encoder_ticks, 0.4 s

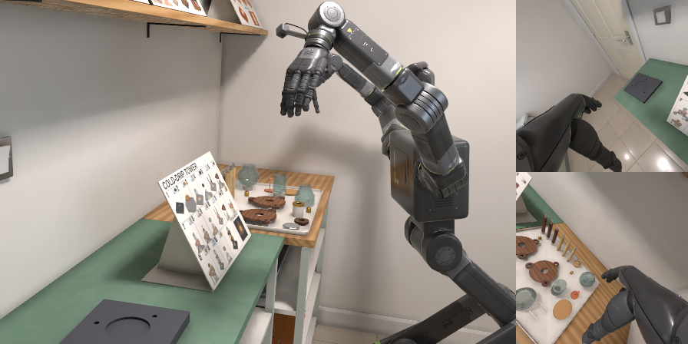R joints 32 109 12 96 109 -86 9, 377 -483 356, 0 0 -100, 100 1 0, 96, tips 15 -12 123, 24 105 124, 6 106 125, -10 40 66, -22 39 60. L joints 151 40 -112 50 76 -108 54, 518 480 467, 0 0 -100, -47 -88 0, 96, tips 15 12 123, 21 -106 124, 4 -106 125, -13 -107 122, -28 -104 102. Torso joints 198. Base. Camera 659 1665 597, -5 -97 -23, -100 4 6
2407,3291,2188,3140,3285,1068,2153,96,15,-12,123,24,105,124,6,106,125,-10,40,66,-22,39,60,3768,2499,775,2617,2908,817,2663,96,15,12,123,21,-106,124,4,-106,125,-13,-107,122,-28,-104,102,198,0,0,2048

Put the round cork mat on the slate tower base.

2570,3257,1992,3148,3281,1088,2083,96,15,-12,123,24,106,124,5,106,125,-10,40,67,-21,39,60,3767,2500,775,2619,2908,818,2664,96,15,12,123,21,-106,124,4,-106,125,-13,-107,122,-28,-104,102,199,0,0,2048
